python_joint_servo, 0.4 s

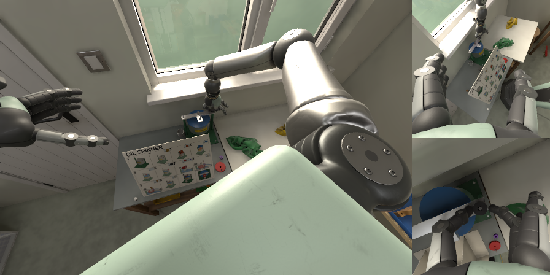R joints 96 47 -124 83 -59 -8 -107, 611 -410 215, 19 -19 -96, -58 -81 4, 28, tips 0 -24 144, 23 89 140, 0 22 146, -23 78 145. L joints 71 61 -38 131 -67 19 172, 457 86 585, 23 -78 -58, -97 -15 -18, 126, tips 0 76 145, 23 -74 147, 0 -74 147, -23 -74 147. Torso joints 846. Base. Camera 114 -39 839, 46 -30 -84, -54 -84 0
right.servo_j([1.670, 0.813, -2.157, 1.451, -1.024, -0.148, -1.876])
right.gripper.move(0.028)
right.move_thumb(0.000, -0.024, 0.144)
right.move_index(0.023, 0.089, 0.140)
right.move_middle(0.000, 0.022, 0.146)
right.move_ring(-0.023, 0.078, 0.145)
left.servo_j([1.242, 1.058, -0.655, 2.281, -1.176, 0.326, 3.009])
left.gripper.move(0.126)
left.move_thumb(0.000, 0.076, 0.145)
left.move_index(0.023, -0.074, 0.147)
left.move_middle(0.000, -0.074, 0.147)
left.move_ring(-0.023, -0.074, 0.147)
torso.move(0.846)
base.move(0.000, 0.000, 0.000)

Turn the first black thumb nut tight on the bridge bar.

right.servo_j([1.697, 0.920, -2.203, 1.498, -0.847, -0.079, -2.510])
right.move_thumb(0.000, -0.023, 0.144)
right.move_middle(0.000, 0.023, 0.146)
left.servo_j([1.244, 1.057, -0.655, 2.278, -1.178, 0.328, 3.008])
